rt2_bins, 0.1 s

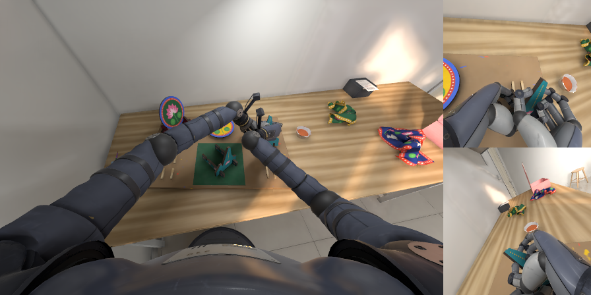R 631 -228 103, 89 -6 -46, -8 -100 -3, 11, tips 18 28 106, 18 64 108, 6 45 63, -10 43 56, -22 42 51. L 583 -198 61, -42 -70 -57, -81 0 59, 22, tips 15 -28 125, 24 -65 126, 6 -66 125, -10 -40 66, -21 -39 60. Camera 123 -1 616, 58 0 -82, 0 -100 0

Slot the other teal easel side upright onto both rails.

0 128 128 128 128 128 128 255 128 128 128 128 128 128 128 128 128 128 128 128 128 128 128 128 128 128 128 128 128 198 128 128 128 128 128 128 128 128 128 128 128 128 128 128 128
